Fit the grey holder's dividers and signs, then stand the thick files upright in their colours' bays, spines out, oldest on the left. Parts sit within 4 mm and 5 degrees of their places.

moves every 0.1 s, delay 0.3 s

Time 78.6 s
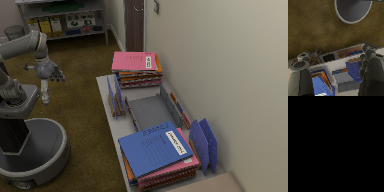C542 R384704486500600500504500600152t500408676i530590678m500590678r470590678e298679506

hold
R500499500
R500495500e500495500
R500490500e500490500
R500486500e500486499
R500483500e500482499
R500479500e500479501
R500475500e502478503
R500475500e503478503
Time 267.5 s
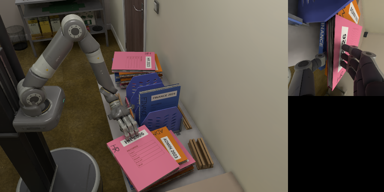C542 R484761457545559432532419451036t500467676i530526678m500527678r470526678e422627504

Rm500496499r500495499
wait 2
R501485499503500502500
R501470498505500503500
R502457496506500504500
R504449495507500505500i500494498
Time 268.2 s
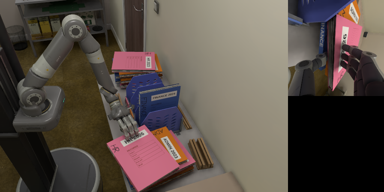C542 R485761457545559432533419451034t500469676i530526678m500526677r470526678e422627504

R504444494508500505500t500510497i500493498m500496500r500496499
R504444494508500505500i500492498
R506445494507500505500t500509497m500496499r500497499
R508445493507500505500t500509497i500493498r500498500
R509446490508499505500t500510497r500498500
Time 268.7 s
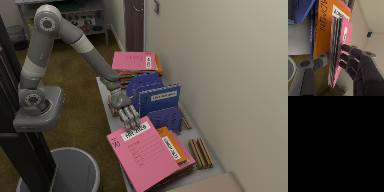C542 R486735453539570440538428442026t500474675i530524678m500523677r470521677e402610488

R510446487509499505500m500498500
R512449482509500506500
R516456477508500506500t500505499i500497500m500497500r500498500
R518460474509500507500t500496503i500501502m500501502r500501502
R516462475511500508500t500495503i500504502m500503502r500503502
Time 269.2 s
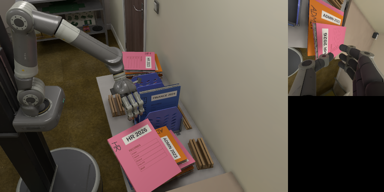C542 R491706447532581452544442432014t500482673i530518676m500519676r470519676e383602476

R509475485508500505500t500500501i500500501m500499500r500499500
R503492496503500502500t500498501i500501500m500500501r500499500
Rt500503499i500497499m500498499r500497499
Rt500499501i500500501m500499500r500499500
Rt500501500i500499500
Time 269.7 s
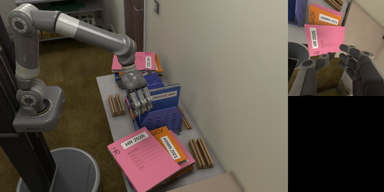C542 R498688436523591466550459423015t500481674i530519678m500519678r470519678e386603473

Rt500505498i500497499m500497499r500498499
Rt500499501i500499500m500500501r500501501
Rt500502500i500499500m500499500r500499500
Rt500497502i500502501m500501501r500501501
hold
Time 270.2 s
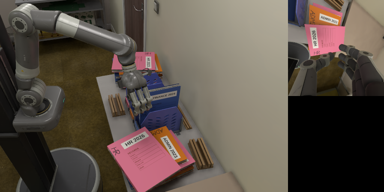C542 R498688437522591466550459424011t500483674i530516677m500517677r470517677e387603473

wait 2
Rt500499500
R501505496501500501500t500493500i500506500m500506500r500506500
R504513489503500503500
R507523481505500504500t500493500i500507500m500507500r500507500
R509531474507500505500t500488500i500511500m500511500r500511500
R509535471508500506500t500493500i500507500m500506500r500507500
R509536470509500506500t500487500i500512500m500512500r500512500
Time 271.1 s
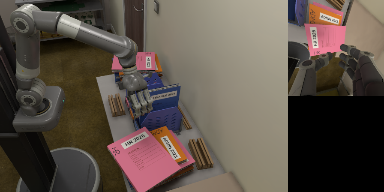C542 R498691435520592467551462423023t500476676i530522678m500522678r470522678e390604473

R509537469509500506500t500495500i500505500m500505500r500505500
R508536469508500506500t500488500i500511500m500511500r500511500
R507537470508500505500t500495500i500505500m500505500r500505500
R507537470509500504500t500488500i500512500m500512500r500512500
R506537470509499504500t500494500i500505500m500505500r500505500
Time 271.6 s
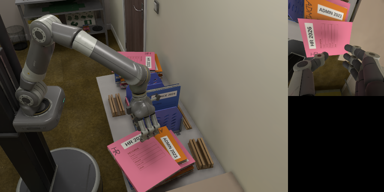C542 R503710419509598482554480418049t500463676i530535678m500535678r470535678e409612465

R506537470508499504500t500488500i500512500m500511500r500511500
R506538472508500504500t500483500i500517500m500517500r500517500
R505538473509500504500t500481500i500519500m500519500r500519500
R504534478507500503500
R502527488505500502500
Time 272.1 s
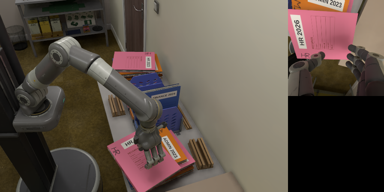C542 R507731403499600499556500417072t500452676i530547678m500547678r470547678e427628450

R501517496
R500507498
R500501500
hold
R500500500
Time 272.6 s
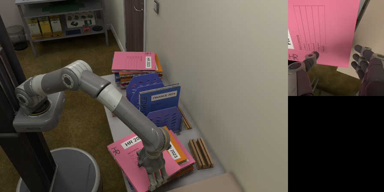C542 R509748394492599510555513418108t500434676i530565678m500565679r470565678e437645437

hold
R500500500
R500504500
R500511501
R500515501
R501515501
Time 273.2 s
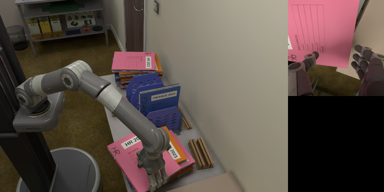C542 R509748393493599510555512418109t500433676i530565678m500565679r470565678e437644437

R499511504
R496505509
R495500513
R495499515
R499499510i500496500m500496500r500496500
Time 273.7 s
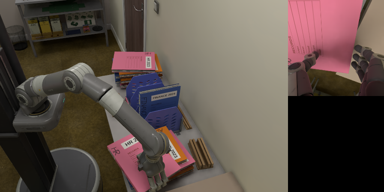C542 R509755394493599510555513418109t500433676i530565678m500565679r470565678e438647437

R504498500i500494500m500494500r500494500
R506491495t500503500i500498501m500498501r500498501
R504480496t500510500i500497501m500497501r500497501
R497473506496499498500t500516500i500495501m500495501r500495501
R489472521490500497500t500498500i500497500m500498500r500497500
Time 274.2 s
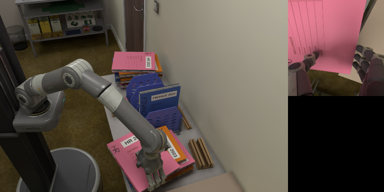C542 R508755397493599510555512417111t500433676i530567678m500567678r470567678e437645439

R482473534487500496500t500501499i500491499m500491499r500491499
R478478540486500496500t500503499i500490499m500490499r500490499
R477482542486500496500i500489500m500489500r500489500
R477486545486500495500t500506500i500495500m500495500r500495500
R476489546486500495500t500506500i500495500m500495500r500495500
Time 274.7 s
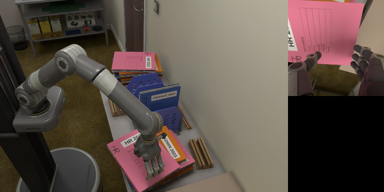C542 R505742405498600498556500417099t500440676i530561678m500562679r470561678e429630450

R477492546486499494500t500506500i500495500m500495500r500495500e463477529
R479497544487499494500t500509500i500490500m500490500r500490500e466482521
R481501540487500494500t500503500i500498500m500498500r500498500e475489522
R484505538488500493500i500499500m500499500r500499500
R486510537488499492500t500505500i500495500m500495500r500495500
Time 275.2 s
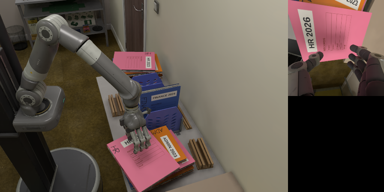C542 R492735428509595471554471421078t500448676i530550678m500550678r470550678e409612472

R486514535488499492500t500505500i500495500m500495500r500495500
R488518534489499491500t500505500i500495500m500495500r500495500
R490521532489499490500t500505500i500495500m500495500r500495500
R490523530489499490500t500505500i500495500m500495500r500495500
R492528527489499489500t500505500i500495500m500495500r500495500
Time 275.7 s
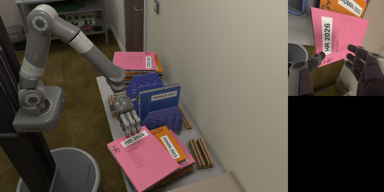C542 R483738449523584450549446432065t500455676i530542678m500543678r470543678e399608486

R494531523489498488500t500504500i500498500m500498500r500498500
R498527514492498490500t500502500i500498500m500498500r500498500
R501519502495499493500t500505499i500497499m500497499r500497499
R502511497498499496500t500501500i500499500m500499500r500499500
R501505498
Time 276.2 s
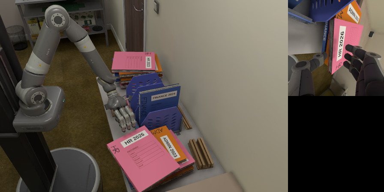C542 R478752465540565435538424447052t500461676i530536678m500537678r470537678e405619512

R500501500
hold
hold
hold
R501490496503501503500t500493500i500506500m500506500r500506500
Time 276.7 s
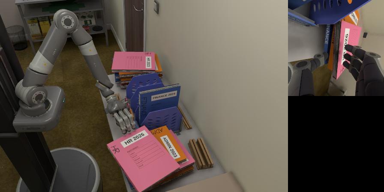C542 R479758465546559433533419452049t500463676i530535678m500536678r470536678e409626521

R502479491507502506500t500495500i500504500m500504500r500504500
R504473484510502509500t500491500i500509500m500509500r500509500
R506472481512502511500t500497500i500502500m500502500r500502500
R511476478512502510500t500491500i500509500m500509500r500509500
R516481474511502509500t500492500i500508500m500508500r500508500
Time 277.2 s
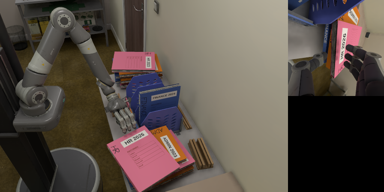C542 R479753463542564436536423447057t500459676i530539678m500539678r470539678e406620513

R519487472511502509500t500494500i500506500m500505500r500506500
R523492470510501509500t500491500i500508500m500508500r500508500
R526495468510501508500t500498500i500501500m500501500r500501500
R527498468511501508500t500491500i500508500m500508500r500508500
R529500466512500508500t500492500i500507500m500507500r500507500e527513477
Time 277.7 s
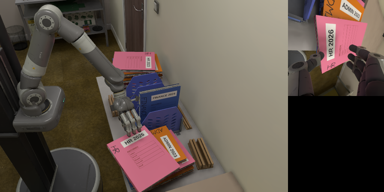C542 R486742451526583450546444431076t500450676i530549678m500549678r470549678e403610489

R530501463513500507500i500507500e532518480
R532501463514500507500t500491500i500508500m500508500r500508500e534522476
R531501461514499507500t500494500r500506500e535527467
R529502461514499507500t500494500i500506500m500506500r500506500
R527503463514499506500
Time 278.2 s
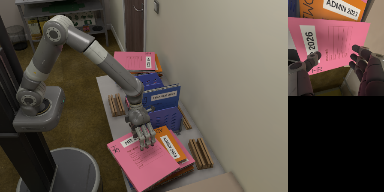C542 R501741433511595469552468420094t500440676i530558678m500558678r470558678e417617475

R523505467514499505500
R520506471513499504500
R517509476511499503500
R511513484508499502500
R506513492506500501500
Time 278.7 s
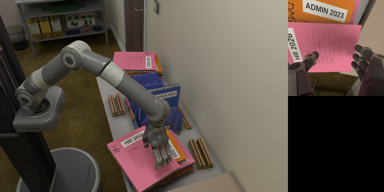C542 R517743413498600496555498416109t500433676i530565678m500565679r470565678e436635454

R503507497503500501500
R501502499
hold
hold
R500500500
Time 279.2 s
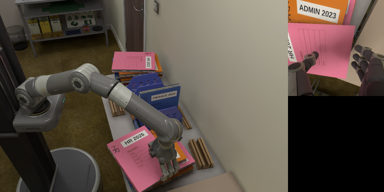C542 R522748406492599511555513418109t500433676i530565678m500565679r470565678e443652442

hold
R500500501
hold
hold
R498496508499505500500t500498500i500502500m500502500r500502500
R495493518497510499500t500496500i500503500m500504500r500503500
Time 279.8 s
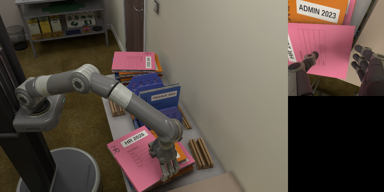C542 R522748406493599511555513418109t500433676i530565678m500565679r470565678e443652442

R491492527496513499500t500489500i500511500m500511500r500511500
R488494531496516500500t500496500i500503500m500503500r500503500
R488497533496518501500t500491500i500509500m500508500r500509500
R488499534496518500500t500497499i500502499m500502499r500502499
R487500534496518500500t500488499i500510499m500510499r500510499
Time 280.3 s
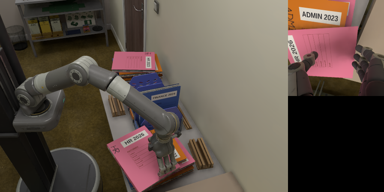C542 R520746413495600508544509411118t500429676i530570679m500570679r470570679e440644448

R486500534496518500500t500497500i500502500m500503500r500502500
R487500534496517499500t500493500i500508500m500509500r500508500
R487501534496517499500t500492501i500509500m500509500r500509500
R487503532496518500500i500509500m500509500r500509500
R488506529496517500500i500505500r500505500
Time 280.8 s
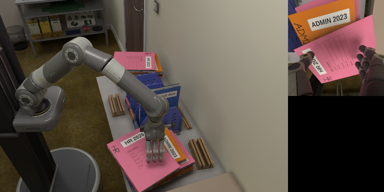C542 R513745431497600502510502401139t500418676i530580678m500580678r470580678e434631464

R491511521497512499500t500496499r500502500
R495514511498508499500
R498510504
R500504501500501500500
hold
